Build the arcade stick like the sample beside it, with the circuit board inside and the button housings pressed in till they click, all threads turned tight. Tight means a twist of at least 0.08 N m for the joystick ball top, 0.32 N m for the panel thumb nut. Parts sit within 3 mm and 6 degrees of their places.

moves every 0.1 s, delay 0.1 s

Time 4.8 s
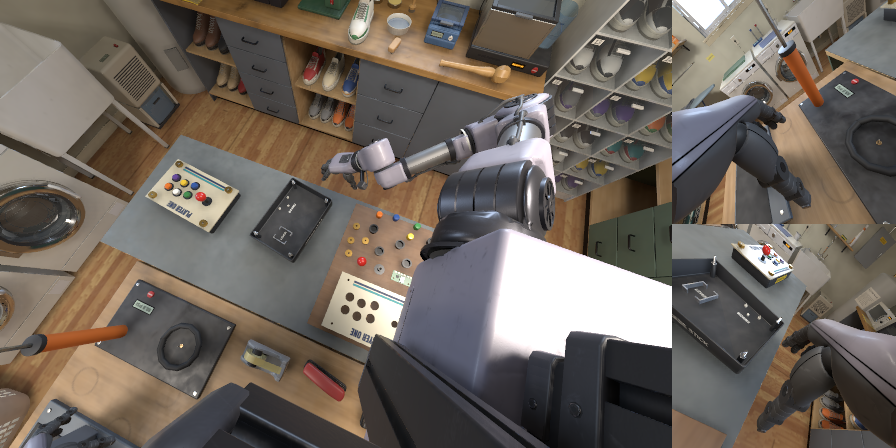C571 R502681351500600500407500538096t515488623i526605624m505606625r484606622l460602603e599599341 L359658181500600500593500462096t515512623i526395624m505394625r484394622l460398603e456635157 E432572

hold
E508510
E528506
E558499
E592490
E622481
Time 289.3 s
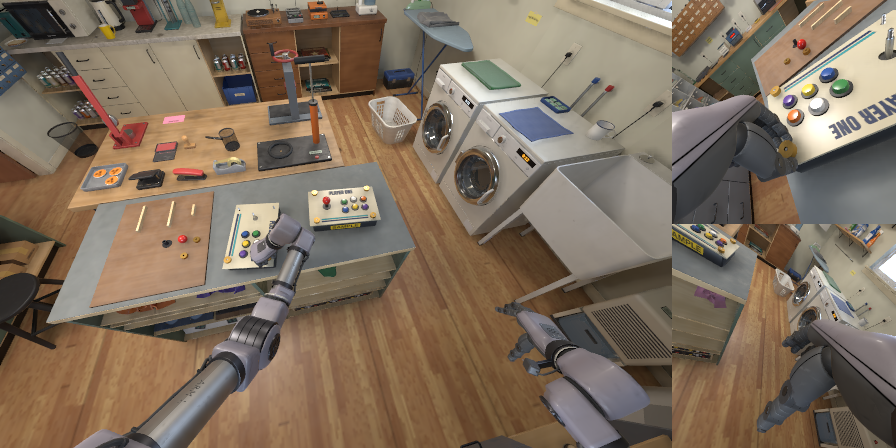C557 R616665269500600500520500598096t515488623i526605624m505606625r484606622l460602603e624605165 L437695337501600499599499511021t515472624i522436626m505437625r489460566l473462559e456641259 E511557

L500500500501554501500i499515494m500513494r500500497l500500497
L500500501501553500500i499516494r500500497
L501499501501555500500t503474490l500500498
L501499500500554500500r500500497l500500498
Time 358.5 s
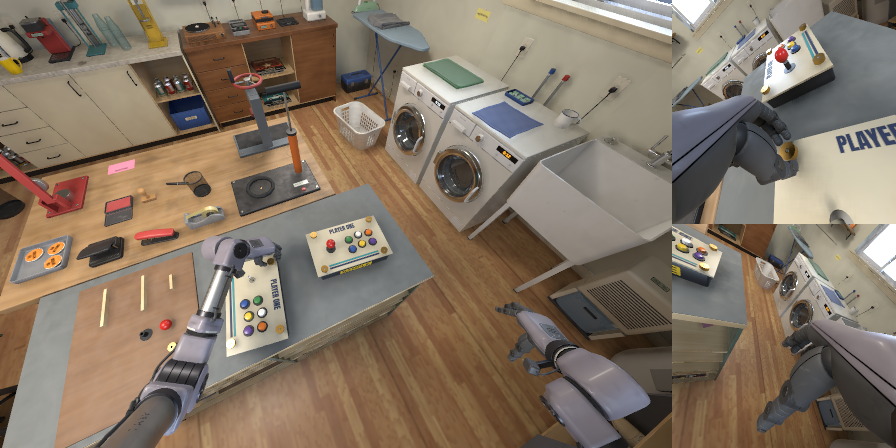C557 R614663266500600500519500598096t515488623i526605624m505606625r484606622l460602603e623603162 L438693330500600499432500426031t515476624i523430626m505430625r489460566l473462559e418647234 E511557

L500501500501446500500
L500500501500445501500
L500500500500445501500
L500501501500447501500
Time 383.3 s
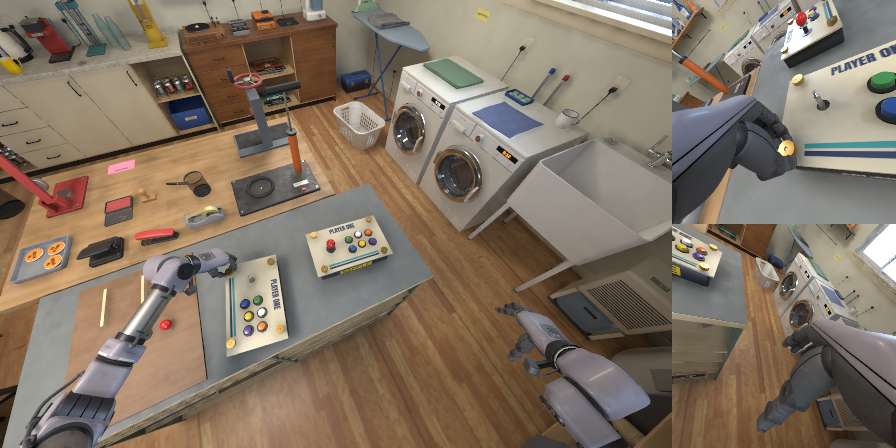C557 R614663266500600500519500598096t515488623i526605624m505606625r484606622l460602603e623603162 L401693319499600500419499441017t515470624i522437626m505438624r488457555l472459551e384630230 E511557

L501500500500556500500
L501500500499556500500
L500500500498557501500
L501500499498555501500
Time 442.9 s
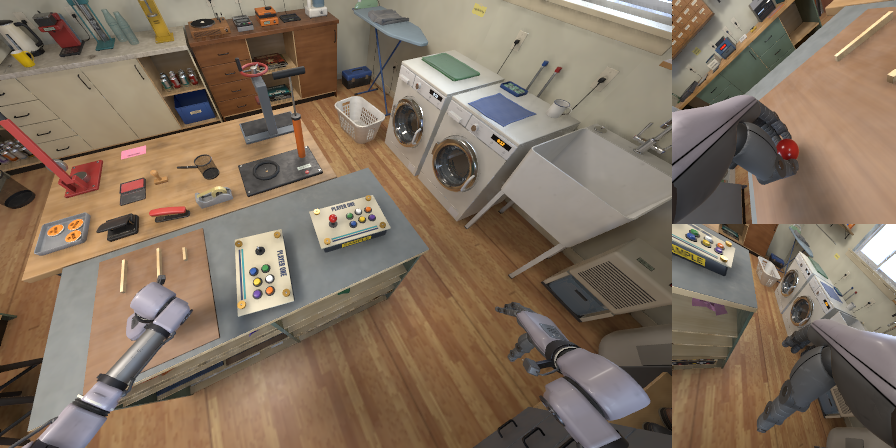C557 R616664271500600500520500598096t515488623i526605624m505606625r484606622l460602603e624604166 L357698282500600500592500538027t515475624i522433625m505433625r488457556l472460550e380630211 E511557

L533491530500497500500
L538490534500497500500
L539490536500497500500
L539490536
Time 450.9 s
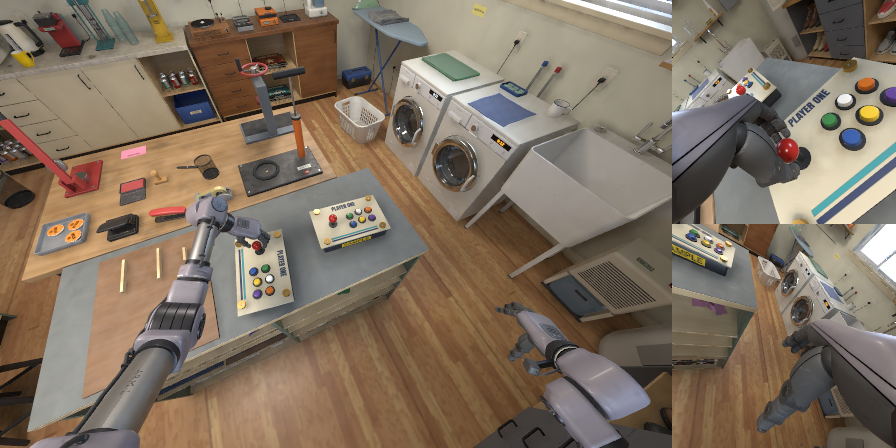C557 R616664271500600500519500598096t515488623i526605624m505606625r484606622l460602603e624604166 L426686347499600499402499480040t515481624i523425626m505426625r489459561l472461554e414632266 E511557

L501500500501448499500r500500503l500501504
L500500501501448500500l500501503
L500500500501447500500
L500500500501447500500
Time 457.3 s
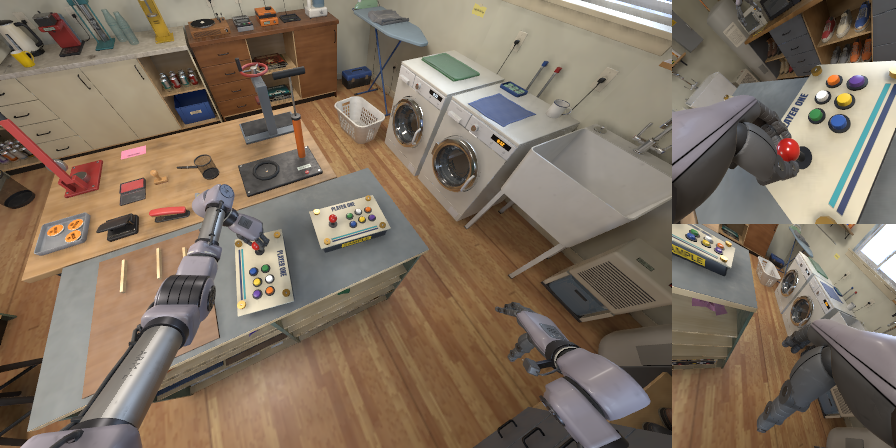C557 R616664271500600500520500598096t515488623i526605624m505606625r484606622l460602603e624604166 L426686347499600500401499514031t515478625i522431626m505432625r488457556l472460551e419626275 E511557

L500500500500455499500i500495500m500493500r500503506l500501504
L501501499500450499500t500501500i500498500m500495500r500502508l500501504
L501500499501448500500m500499500r500502506l500501504
L501500500501446500500r500500504l500501504
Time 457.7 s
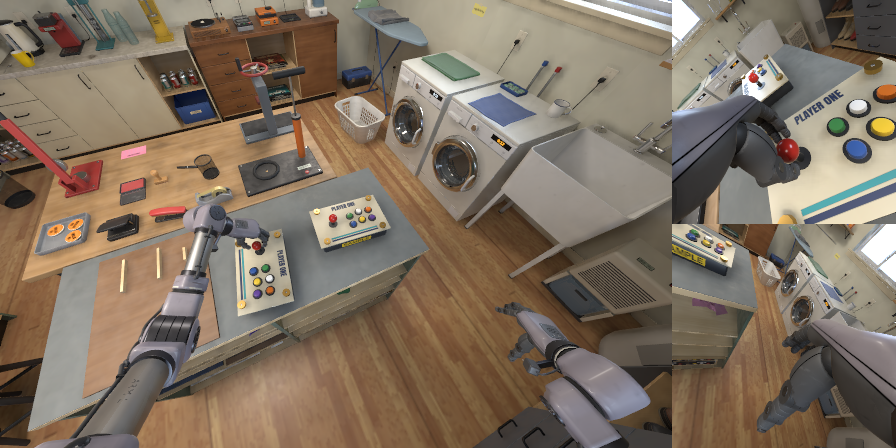C557 R616664271500600500519500598096t515488623i526605624m505606625r484606622l460602603e624604166 L426686347499600499413499451041t515481624i523426626m505425625r489460562l473461555e411638255 E511557

L501500500501448499500r500500503l500501504
L501500501501447499500
L500500500501448500500
L500501500501447501500
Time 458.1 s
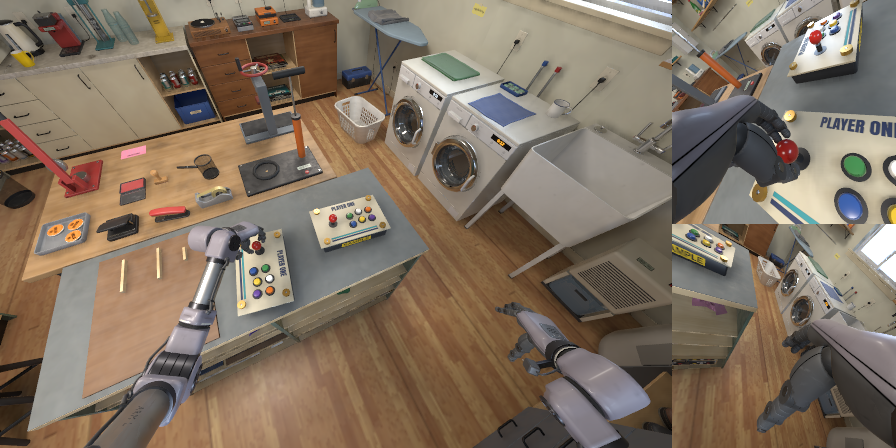C557 R616664271500600500520500598096t515488623i526605624m505606625r484606622l460602603e624604166 L426686346501600499462499408040t515481624i523426626m505426625r489460566l473462559e415645245 E511557

L500501500500447501500
L500501501500448501500
L500500501500448502500
L501500501499447502500
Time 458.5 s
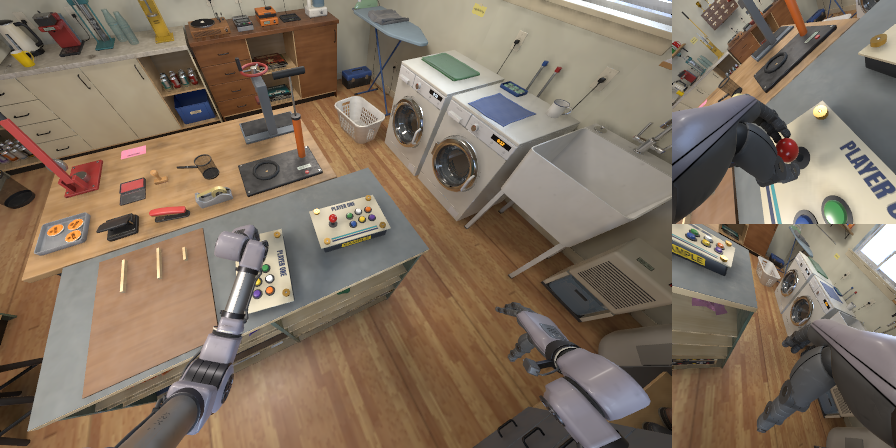C557 R616664271500600500520500598096t515488623i526605624m505606625r484606622l460602603e624604166 L426686346502600500536499407040t515481624i523426626m505426625r489460566l473462560e432650243 E511557

L501500501499447501500
L500499501500447501500
L500500500499447501500
L501500500499447501500
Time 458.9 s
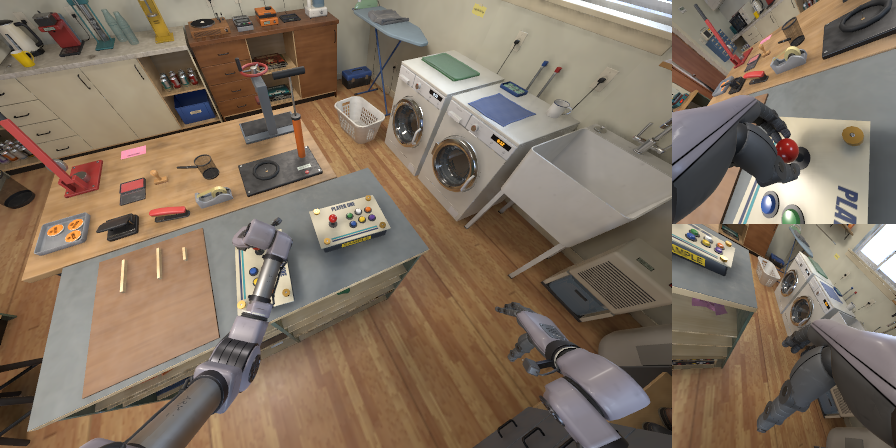C557 R616664271500600500520500598096t515488623i526605624m505606625r484606622l460602603e624604166 L426686346501600501594499466040t515481624i523426626m505426625r489460566l473462560e448643258 E511557

L500499501499448501500
L500500500499450501500
L500500500499452501500
L500500500499461500500
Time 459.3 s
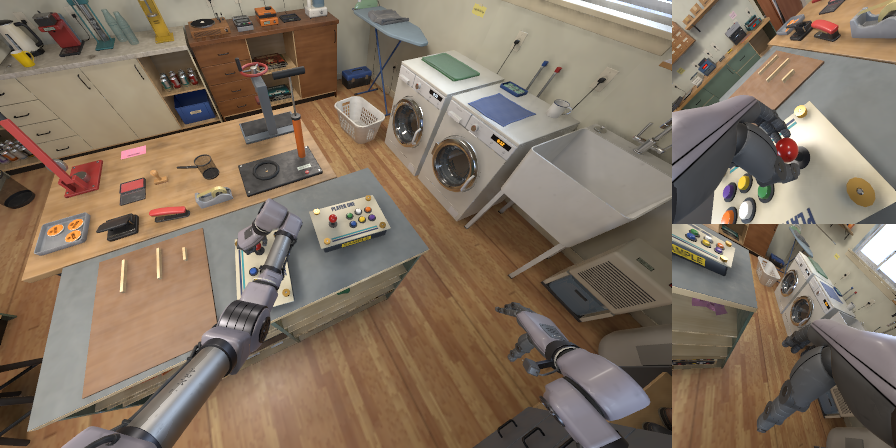C557 R616664271500600500520500598096t515488623i526605624m505606625r484606622l460602603e624604166 L426686347501600501595499531040t515481624i523426626m505426625r489460566l473462560e451631273 E511557

L500499500499478500500
hold
L501501499499499500500
L500500500
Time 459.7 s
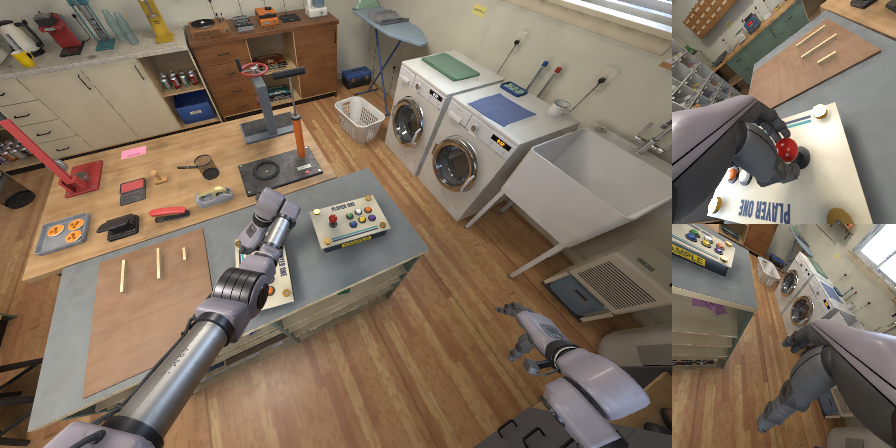C557 R616664271500600500520500598096t515488623i526605624m505606625r484606622l460602603e624604166 L427686347500600500578500563040t515481624i523426626m505426625r489460566l473462560e451619284 E511557

hold
hold
L500500500500502500500t500499500i500503499m500501500
L500500500500504500500t500495500i499506499m500504500
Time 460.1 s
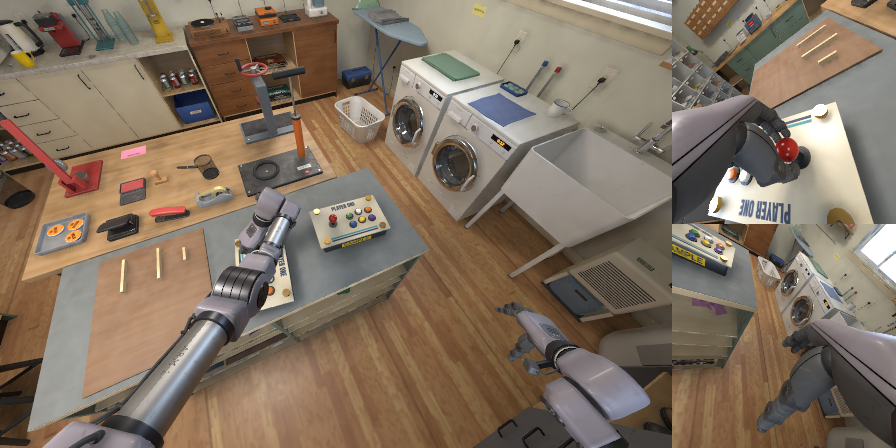C557 R616664271500600500520500598096t515488623i526605624m505606625r484606622l460602603e624604166 L426686347500600499578500563040t515481624i523426626m505426625r489460566l473462560e451618284 E511557

L500500499500504500500i499506500m500505500
L500500500501507500500t500495500m500505500
L500500501501524500500t500495500i500499500m500505500
L501501500500541500500t500501500m500505500
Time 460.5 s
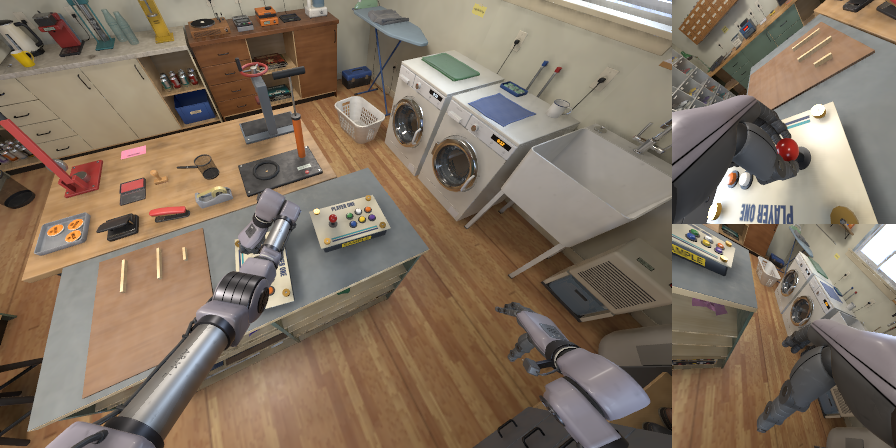C557 R616664271500600500520500598096t515488623i526605624m505606625r484606622l460602603e624604166 L426686347500600500584500554030t515476625i522431626m505431625r489460566l473462560e451625278 E511557

L501501498500550500500t500496499i500504499m500501499
L500500499500552500500t501489497i499508499m500504498r500500498l500500498
L500500500500553500500t502481495i499512498m500507497r500500497
L500500500501552501500t502480494i499512497m500508497l500500497
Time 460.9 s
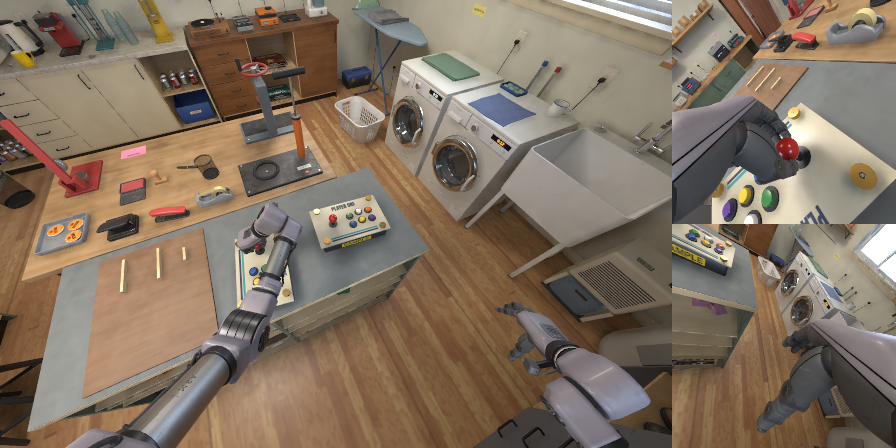C557 R616664271500600500519500598096t515488623i526605624m505606625r484606622l460602603e624604166 L427686346501600499599499486027t515475624i522431626m505433625r489460565l473462559e448642259 E511557

L499500500501553500500i499513497m500508497r500500497
L500499500500552500500t502481495r500500497l500500498
L500499501500552500500l500500498
L500499500501551500500r500500497l500500498
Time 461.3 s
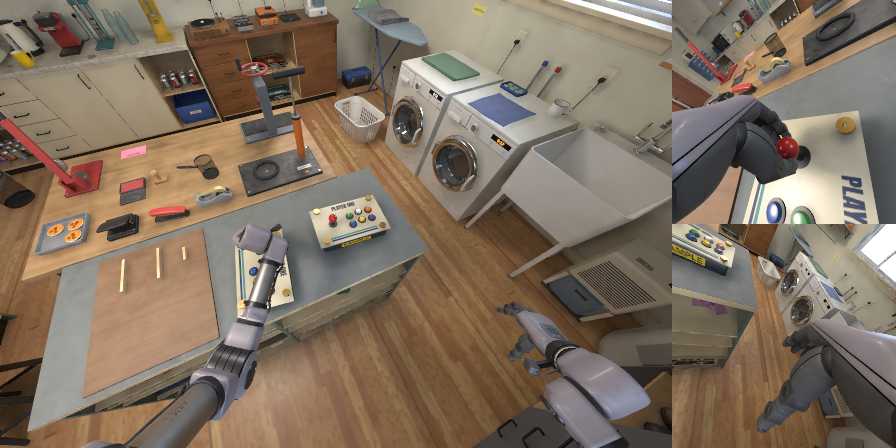C557 R616664271500600500519500598096t515488623i526605624m505606625r484606622l460602603e624604166 L426686346500600499569499427026t515474624i522432626m505434624r489460562l473462556e441648248 E511557

L500499500501553499500
L500499500500553499500r500499497l500499498
L500499501500552500500
L500499500500553500500
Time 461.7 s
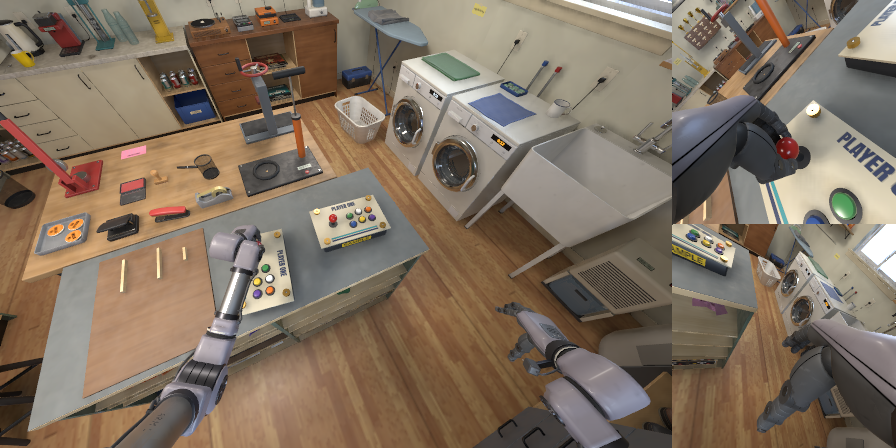C557 R616664271500600500519500598096t515488623i526605624m505606625r484606622l460602603e624604166 L426686346500600500501500400026t514474624i522432626m505433624r489460559l473462554e425649242 E511557

L500500500499553499500r500499498l500499498
L500500500499553499500
L500499500500551499500
L500499500500551499500
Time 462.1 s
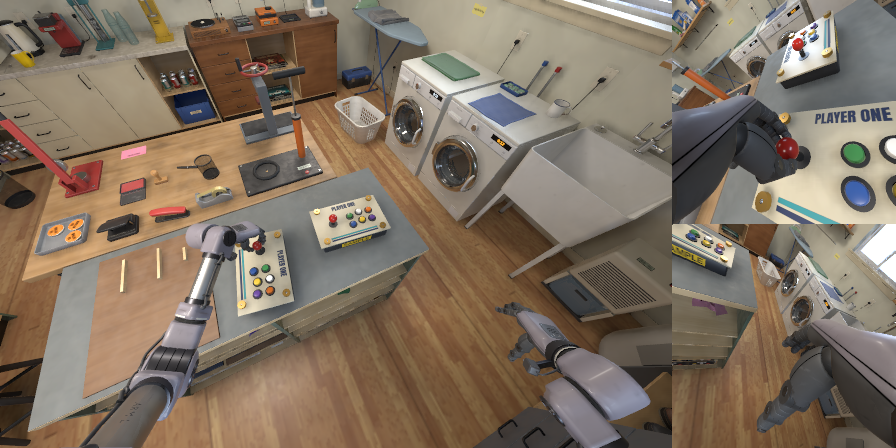C557 R616664271500600500519500598096t515488623i526605624m505606625r484606622l460602603e624604166 L426686347499600500431499427026t514474624i522432626m505434624r488458556l472461552e411641250 E511557

L500500500500552500500
L500500501500551500500
L501499500499542500500
L501499500499531500500
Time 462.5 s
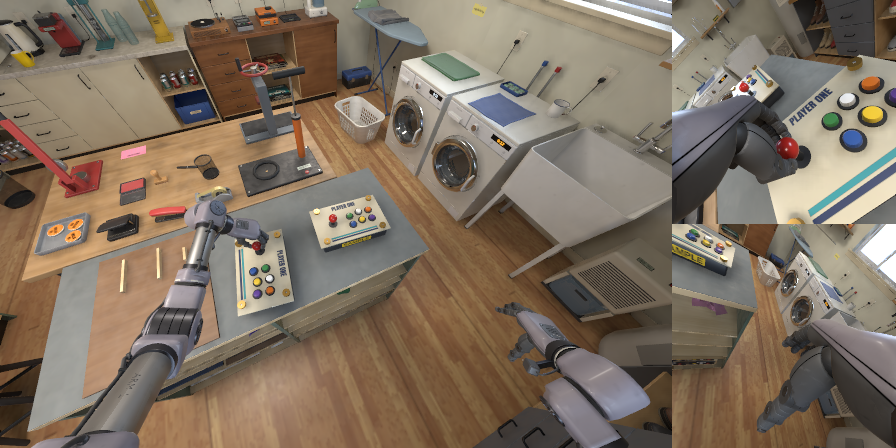C557 R616664271500600500520500598096t515488623i526605624m505606625r484606622l460602603e624604166 L426686347500600501400500493026t514474624i522432626m505434624r488458556l472460551e415630270 E511557

L501500500499525501500
L500500500499523501500
L501499499499518501500
L501499499500509501500
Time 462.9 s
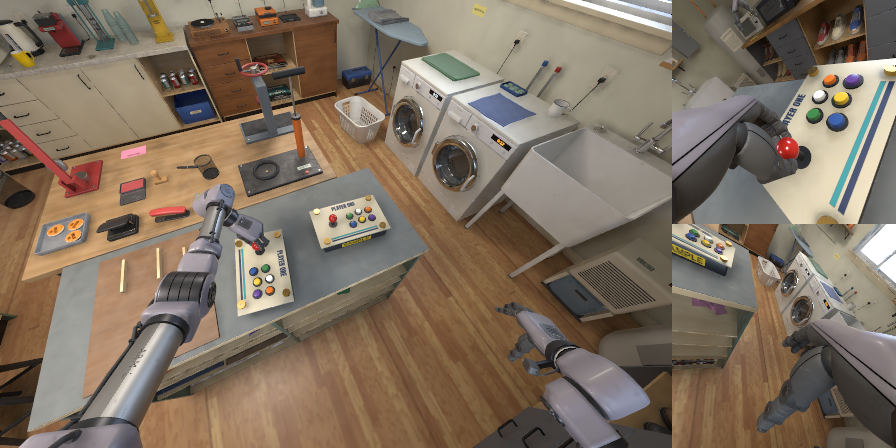C557 R616664271500600500520500598096t515488623i526605624m505606625r484606622l460602603e624604166 L426686347501600500406501535026t514474624i522432626m505434624r488458556l472460551e426613287 E511557

Lt503484496i499511497m500505499r500499500l500499499
Lt503487497i499510497m500504499
hold
hold
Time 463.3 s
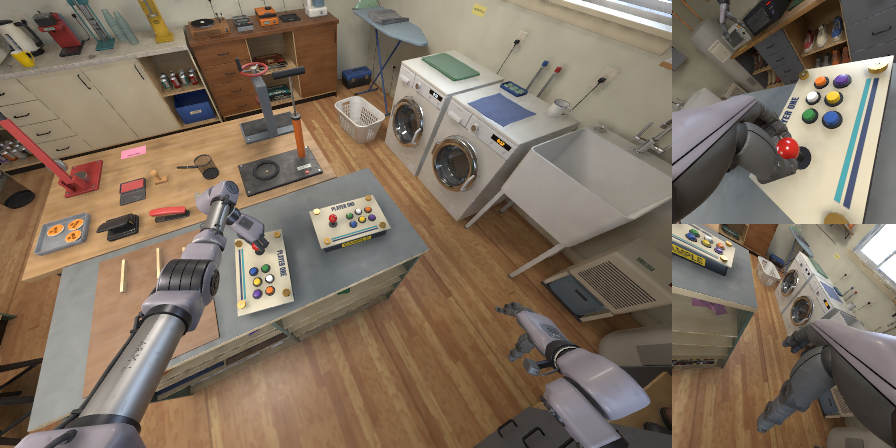C557 R616664271500600500520500598096t515488623i526605624m505606625r484606622l460602603e624604166 L427686347500600500408500539026t515474624i522432626m505434625r488457556l472460551e426613287 E511557

hold
L499499501
hold
hold
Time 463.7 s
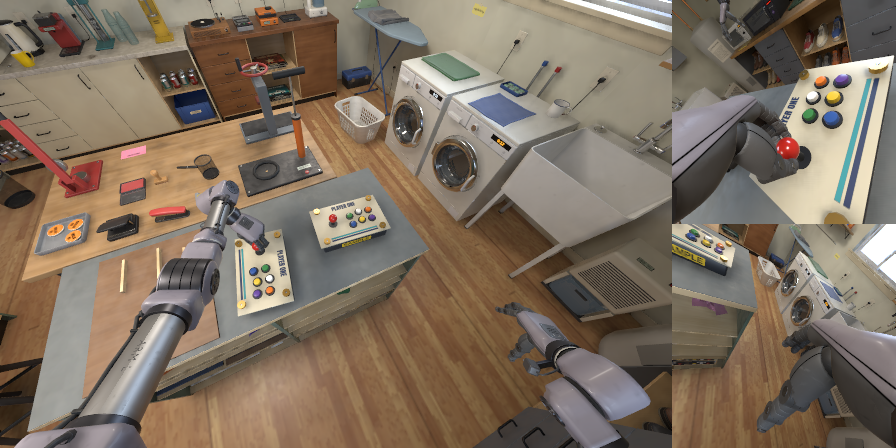C557 R616664271500600500520500598096t515488623i526605624m505606625r484606622l460602603e624604166 L427686347500600500408500539027t516474624i522432626m505434625r488457556l472460550e426612287 E511557

hold
Lt501490498i499507498m500503499
L500499500500498500500t500497500i500502500m500501500
L500499500500497500500t500501500i500499500m500499500
L499498500500495500500
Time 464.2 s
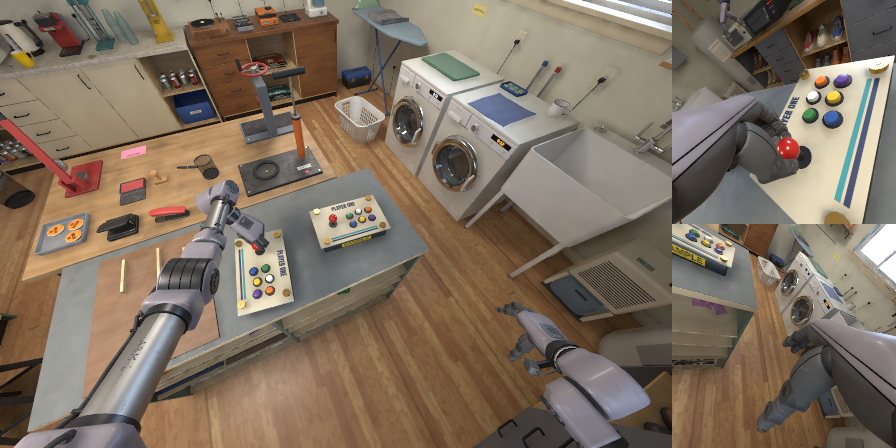C557 R616664271500600500520500598096t515488623i526605624m505606625r484606622l460602603e624604166 L427686347500600500408500538027t515475625i522432626m505434625r488457556l472460550e426613287 E511557

L499499501500485500500i500499500m500499500
L499500500500474500500t500501500i500499500m500499500
L500501499500468499500t500503500i500497500m500496500
L500500499500461499500t500505500i501495500m500494500r500501503l500501503
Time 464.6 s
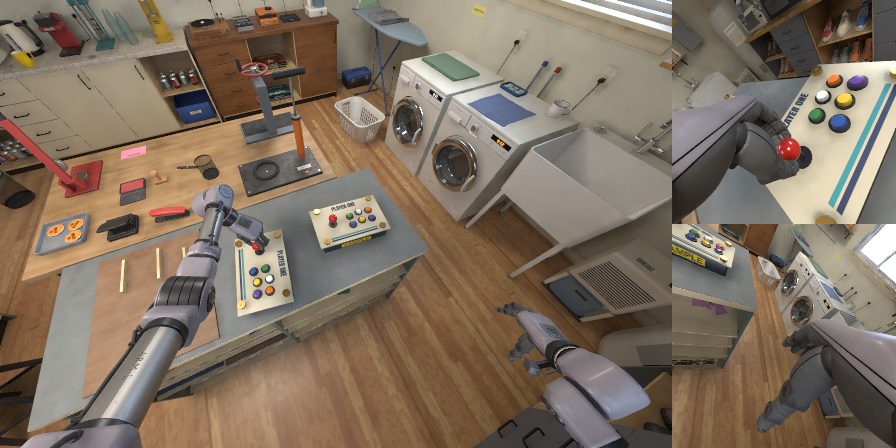C557 R616664271500600500519500598096t515488623i526605624m505606625r484606622l460602603e624604166 L426686347499600500401499512032t515477625i523430626m505431625r488457556l472460550e418626275 E511557

L500500500500453499500i500496500r500502506l500501504
L501501499500449499500t500501500r500503507l500501504
L501500500501448499500i500500499r500502506l500501505
L501500500501446499500r500501504
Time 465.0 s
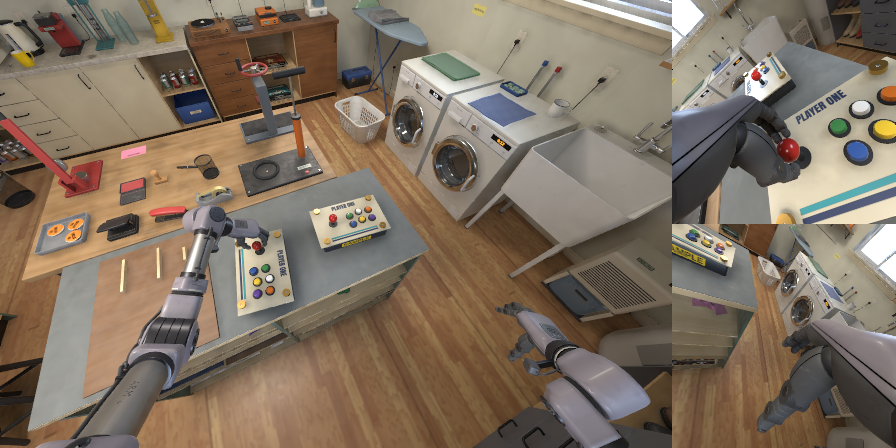C557 R616664271500600500519500598096t515488623i526605624m505606625r484606622l460602603e624604166 L426686347499600499410499457040t515481625i523425626m505426625r489459561l472461554e411636260 E511557

L501500499501448500500r500500503l500501504
L501500500501447500500
L500500500501448500500l500501502
L500501501501447500500
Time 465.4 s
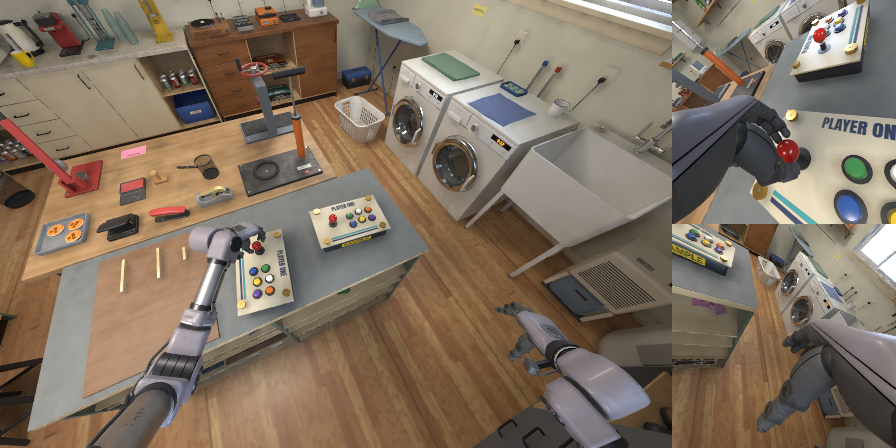C557 R616664271500600500520500598096t515488623i526605624m505606625r484606622l460602603e624604166 L426685347500600499465499406039t515480625i523426625m505426625r489460566l473462559e416646245 E511557

L501501501500447501500
L501501500500447501500
L500500501500447501500
L500500500499447501500
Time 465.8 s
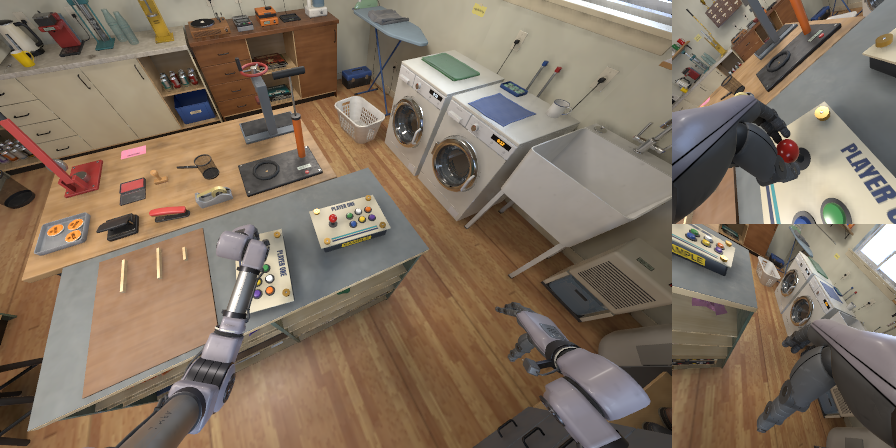C557 R616664271500600500520500598096t515488623i526605624m505606625r484606622l460602603e624604166 L426686347501600500539499408039t515480625i523426625m505426625r489460566l473462560e433650243 E511557

L501500501499447501500
L501500501499447501500
L500500501499447501500
L500499501499448501500
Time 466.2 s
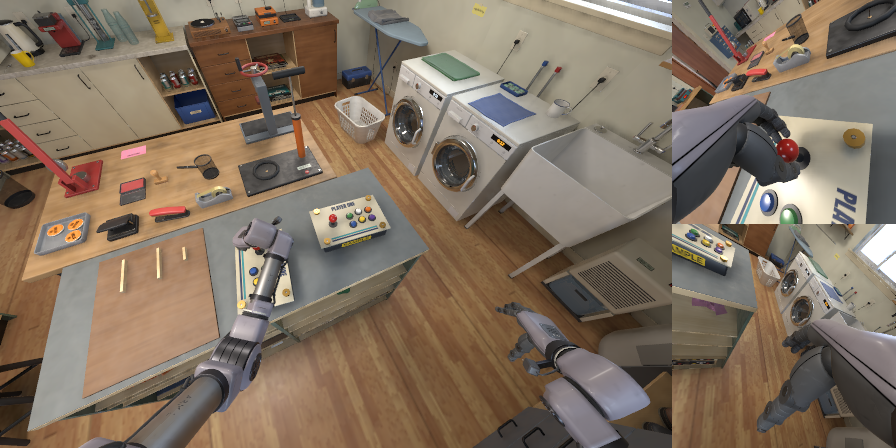C557 R616664271500600500520500598096t515488623i526605624m505606625r484606622l460602603e624604166 L426686347502600501595499469039t515480625i523426625m505426625r489460566l473462560e448642259 E511557

L500500500499447501500
L501500500499449501500
L500500500498453500500
L499500499499464500500
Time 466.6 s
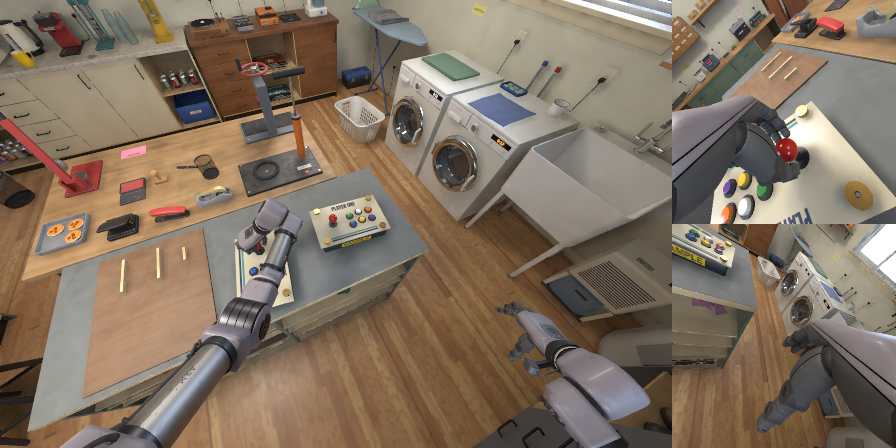C557 R616664271500600500520500598096t515488623i526605624m505606625r484606622l460602603e624604166 L427686347500600501591500542039t515480625i523426625m505426625r489460566l473462560e451625279 E511557

L499499499499481500500
hold
L501500500
hold
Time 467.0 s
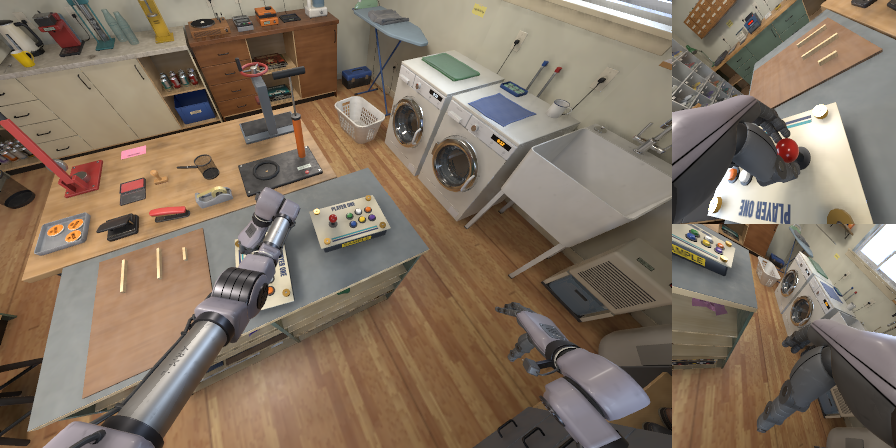C557 R616664271500600500520500598096t515488623i526605624m505606625r484606622l460602603e624604166 L426686347500600500578500563039t515480625i523426625m505426625r489460566l473462560e451618284 E511557

hold
L500500500500502500500t500496500i500502500m500503500
L500500500500503500500t500494500i500504500m500505500
L500500499500504500500m500505500
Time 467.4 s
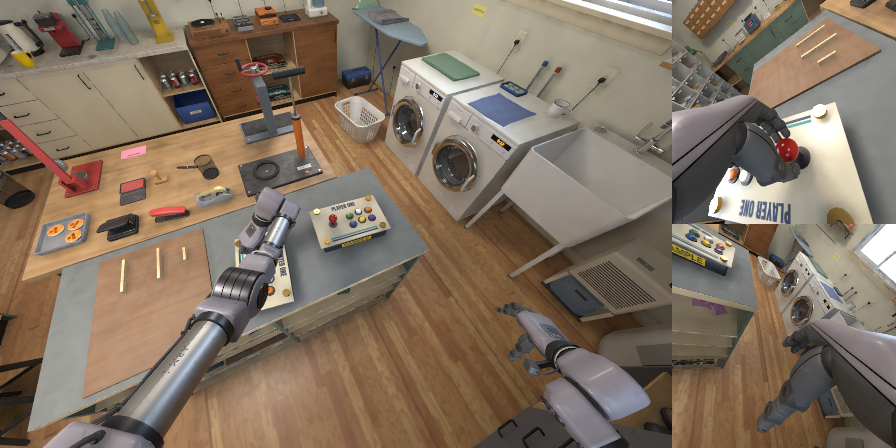C557 R616664271500600500520500598096t515488623i526605624m505606625r484606622l460602603e624604166 L426686347500600500579500562038t515479625i523426625m505426625r489460566l473462560e451619284 E511557

L500500500500508500500t500495500i500504500m500505500
L500501500500524500500t500500499i500504501m500505500
L501501500500541500500m500500499
L501501498500549500500t500496499i500501500m500502499
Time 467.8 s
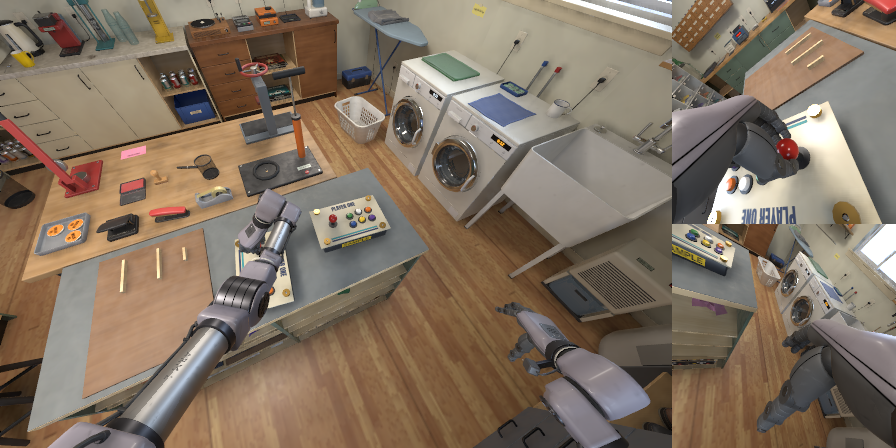C557 R616664271500600500520500598096t515488623i526605624m505606625r484606622l460602603e624604166 L426686347500600500588500547030t515475625i522430625m505431626r489460566l473462560e451625279 E511557

L500500499501553500500t500487497i500503498m500505498r500500498l500500498
L500500500501553501500t501480495i500506497m500509497r500500497
L500500500501552501500t501479495i499509498m500510497l500500497
L499499500501553500500i499509498r500500497
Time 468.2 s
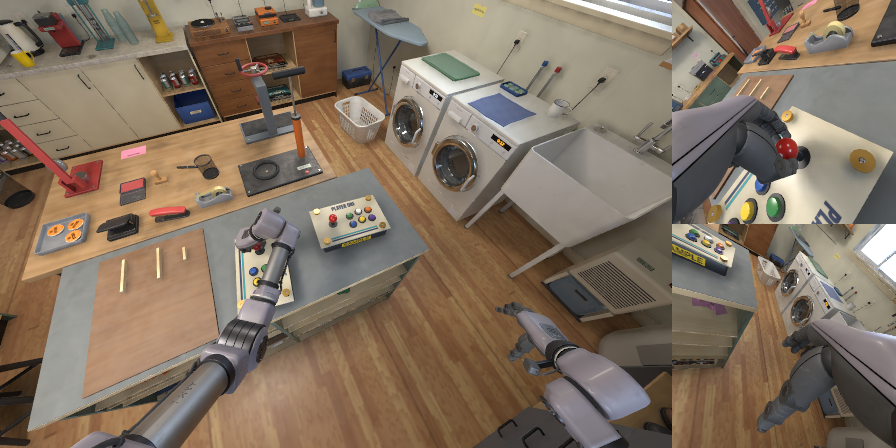C557 R616664271500600500519500598096t515488623i526605624m505606625r484606622l460602603e624604166 L427686347501600499597499477027t516473624i522431625m505431625r489460564l473462558e448642259 E511557

L499499500501553500500m500511497r500500497l500500498
L499499500501553500500l500500498
L499499501501552500500r500500497l500500498
L499499501501553500500
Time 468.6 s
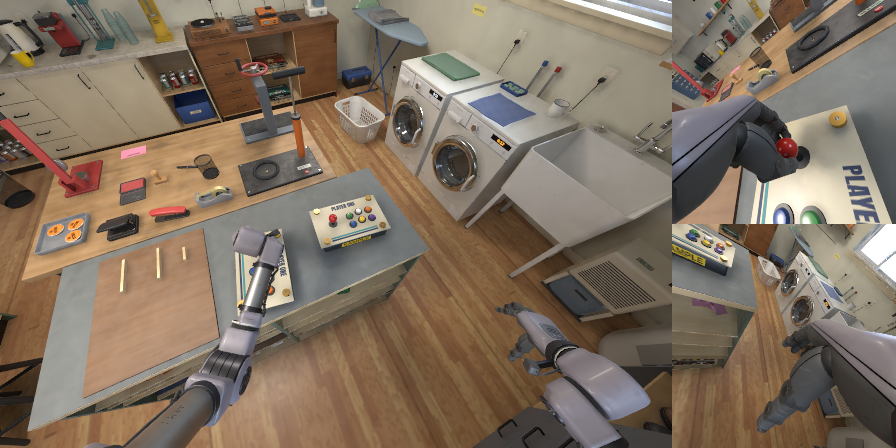C557 R616664271500600500519500598096t515488623i526605624m505606625r484606622l460602603e624604166 L427686347500600499555499416027t515473624i522431625m505431625r489460561l473462556e438649245 E511557

L500499501500553500500t501481494r500499497l500499498
L500499501500553499500
L500499501500552499500
L499499501500552499500m500511496r500499499l500499498
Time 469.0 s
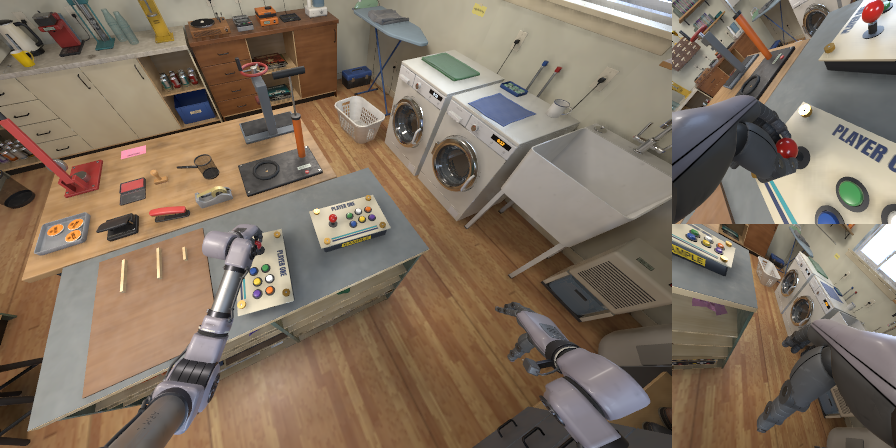C557 R616664271500600500519500598096t515488623i526605624m505606625r484606622l460602603e624604166 L426686346499600499473499404027t515473624i522431625m505431626r488459557l473462553e417646245 E511557

L500499501500552498500
L500499501500552498500
L500499501500553499500r500499499l500499499
L500500501499553499500
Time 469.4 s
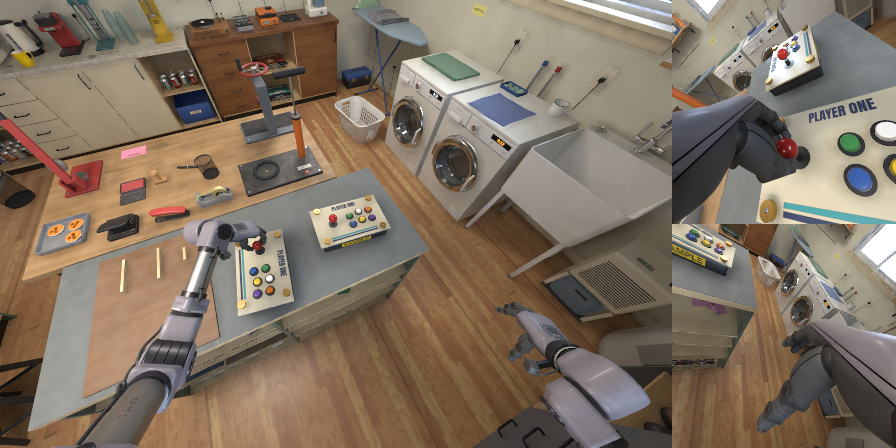C557 R616664271500600500520500598096t515488623i526605624m505606625r484606622l460602603e624604166 L426686347499600500420499440027t515473624i522431625m505431625r488458557l472461552e411639254 E511557

L500500501499551499500
L501499500499540499500
L502499500499531500500
L502500500499525500500
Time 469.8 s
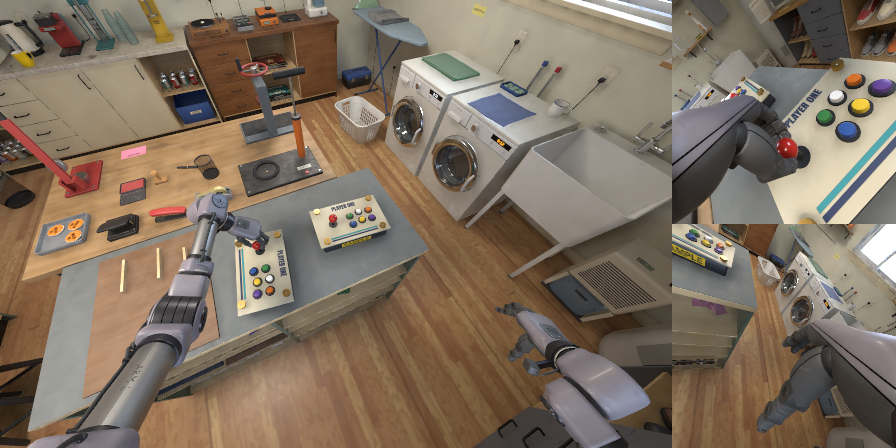C557 R616664271500600500520500598096t515488623i526605624m505606625r484606622l460602603e624604166 L426686347500600501401500511026t515473624i522432625m505432625r488457556l472460551e420624277 E511557

L501500500499523500500
L501499500499518500500
L502499499
L502499499499503500500
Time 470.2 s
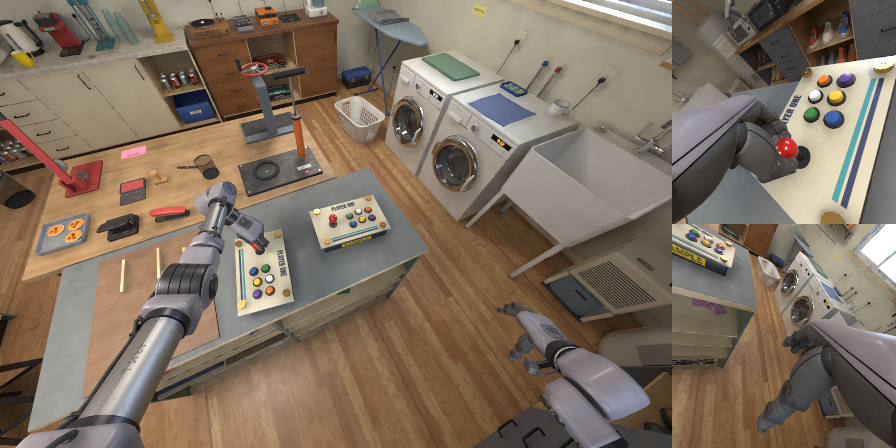C557 R616664271500600500520500598096t515488623i526605624m505606625r484606622l460602603e624604166 L426686347500600501407500537026t515473624i522431625m505432625r488457556l472460551e425612287 E511557

hold
hold
hold
L501499500500499500500t501490498i500504499m500505498
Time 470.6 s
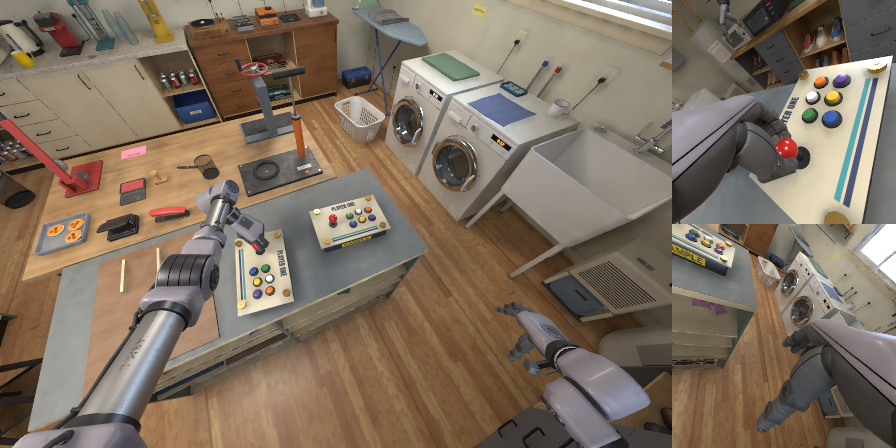C557 R616664271500600500520500598096t515488623i526605624m505606625r484606622l460602603e624604166 L426686347500600500408500540026t515473624i522431625m505432625r488457556l472460551e427610289 E511557

L501499501500498500500t501500500i500499500m500501500
L501499501500497500500t500501500m500499500
L500498501500495500500i500499500
L500499500500486500500t499500500i500499500m500499500
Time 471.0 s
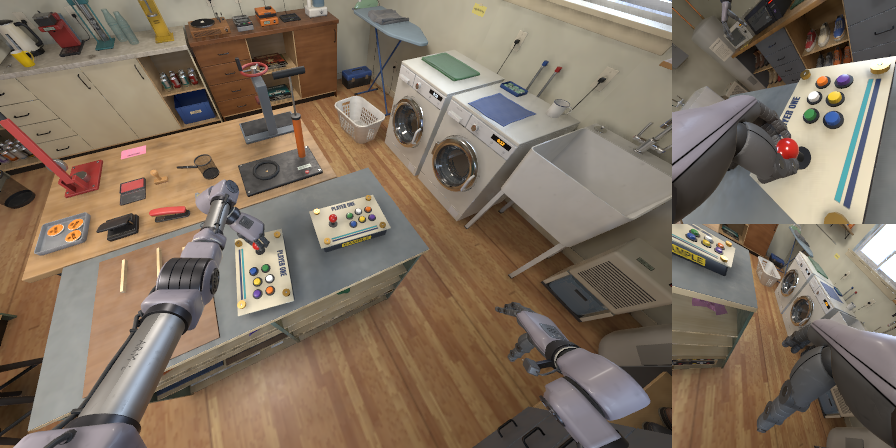C557 R616664271500600500519500598096t515488623i526605624m505606625r484606622l460602603e624604166 L427686347500600500407500537030t516475625i523430625m505430626r488457556l472460551e425614286 E511557

L500500500500475500500t499500500i500499500m500499500
L500501499500470500500t500504500i500496500m500496500
L499500499500464499500
L500500500501456499500i500498500
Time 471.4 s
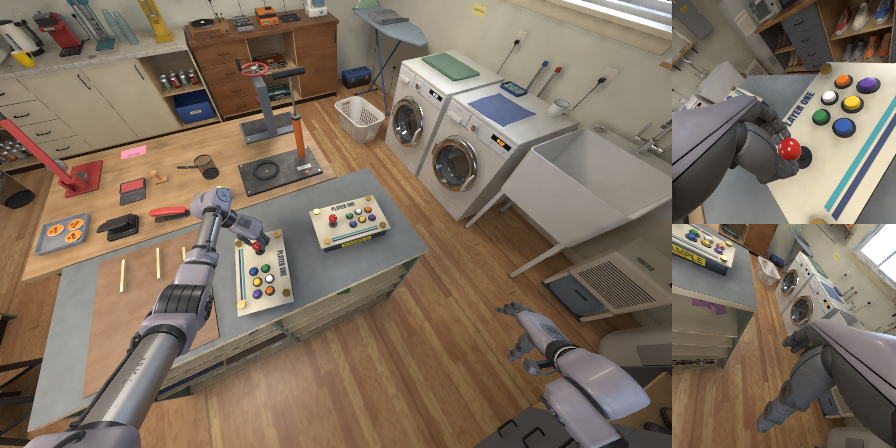C557 R616664271500600500520500598096t515488623i526605624m505606625r484606622l460602603e624604166 L427686347499600500400499502035t515478625i523427625m505428626r488457556l472460551e417629271 E511557

L500501499501449499500t500502500r500501502l500501502
L500501499501447499500i500501500r500501505l500501504
L500500500501447499500r500501505l500501504
L500500501501447500500r500501506l500501505
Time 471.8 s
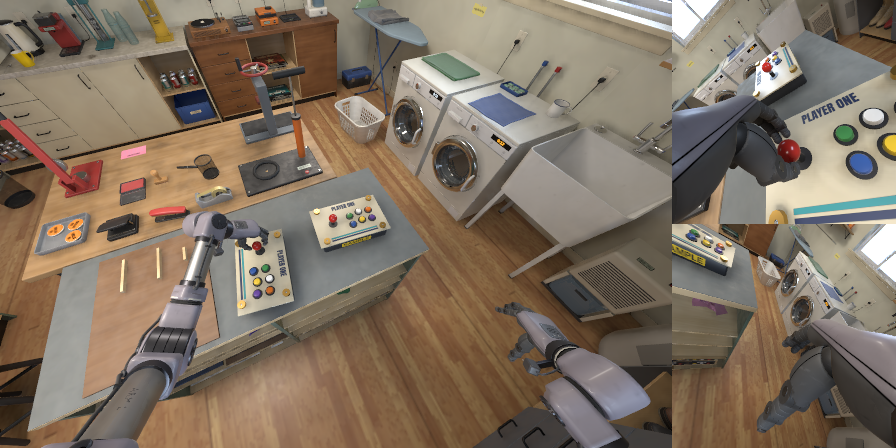C557 R616664271500600500519500598096t515488623i526605624m505606625r484606622l460602603e624604166 L427686347499600499418499443039t515480625i523426625m505426626r488458558l472461553e411638255 E511557

L501500500500447500500r500501505l500501504
L500500500501448500500r500501504l500501504
L500501501501448501500
L500501501500448501500r500500501
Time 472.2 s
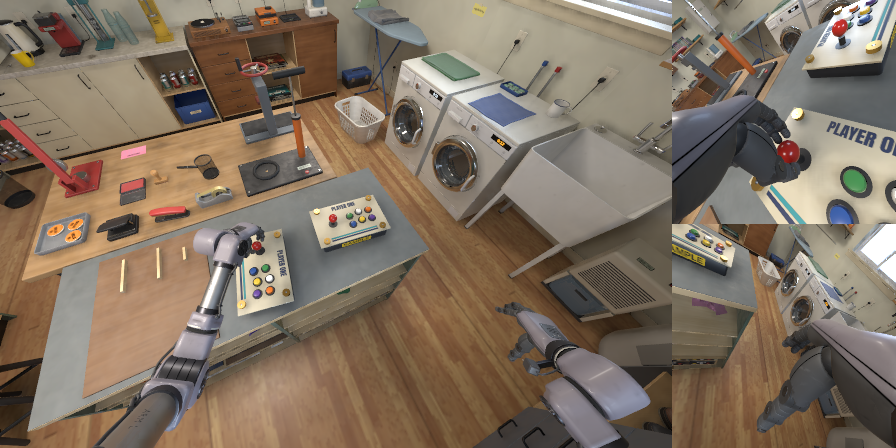C557 R616664271500600500520500598096t515488623i526605624m505606625r484606622l460602603e624604166 L427685347501600499480500402039t515480625i523427625m505426626r489460565l473462558e419647243 E511557

L500501501500446501500r500500501
L500500501500448501500
L500500500499448501500
L500500501499448502500
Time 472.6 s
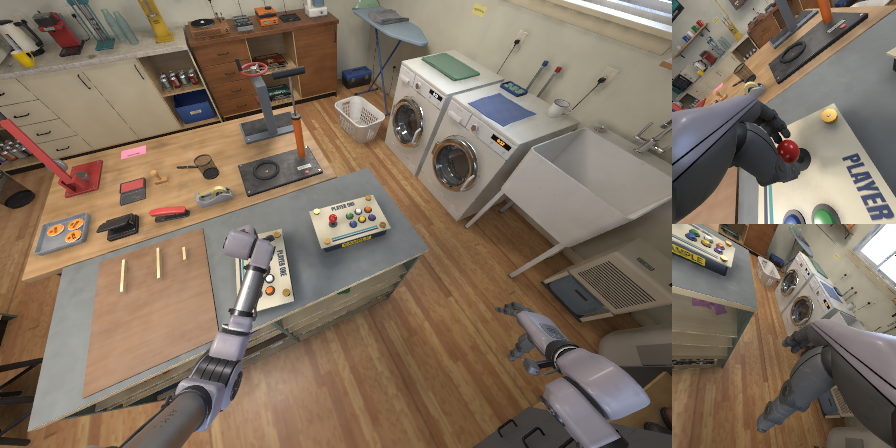C557 R616664271500600500520500598096t515488623i526605624m505606625r484606622l460602603e624604166 L427686347502600501560499420039t515480625i523427625m505426626r489460566l473462559e440648247 E511557

L500500501499447502500
L501500501499447501500
L500500501499448501500
L500499501499447501500
